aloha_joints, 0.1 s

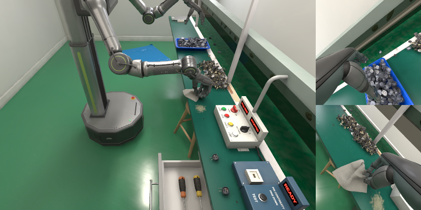R joints 18 32 77 51 -64 -34, 658 -445 784, 1 0 -100, 88 47 0, 0, tips 19 49 148, 24 65 148, 3 58 149, -15 57 145, -33 60 130. L joints 34 14 99 11 -94 11, 730 265 975, 0 0 -100, -100 0 0, 114, tips 18 13 147, 25 -124 148, 5 -124 149, -15 -125 145, -33 -123 122. Torso joints 810. Camera 396 -1269 1411, 2 75 -66, 100 -2 1
[0.600, 0.244, 1.719, 0.184, -1.647, 0.194, 1.00, 0.018, 0.013, 0.147, 0.025, -0.124, 0.148, 0.005, -0.124, 0.149, -0.015, -0.125, 0.145, -0.033, -0.123, 0.122, 0.310, 0.565, 1.348, 0.889, -1.110, -0.585, 0.00, 0.019, 0.049, 0.148, 0.024, 0.065, 0.148, 0.003, 0.058, 0.149, -0.015, 0.057, 0.145, -0.033, 0.060, 0.130, 0.810]

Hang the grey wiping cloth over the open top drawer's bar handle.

[0.599, 0.245, 1.722, 0.184, -1.648, 0.194, 1.00, 0.018, 0.013, 0.147, 0.025, -0.124, 0.148, 0.005, -0.124, 0.149, -0.015, -0.125, 0.145, -0.033, -0.123, 0.122, 0.218, 0.640, 1.571, 0.798, -1.117, -0.284, 0.00, 0.023, 0.086, 0.128, 0.024, 0.049, 0.141, 0.006, 0.047, 0.143, -0.015, 0.058, 0.145, -0.033, 0.060, 0.130, 0.810]
